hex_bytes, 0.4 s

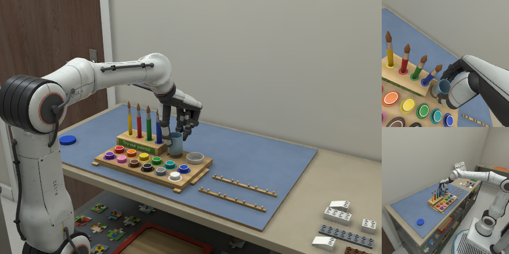R -46 584 1236, -1 100 0, 57 1 82, 42, tips 21 33 177, 34 95 179, 9 95 177, -14 60 80, -31 60 73. Base. Camera 677, 0 41 91, 100 -1 0

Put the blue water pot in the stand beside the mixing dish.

7DB7EF85D7E29327FBCCF800800800800800800800800800800800800800800800800800800
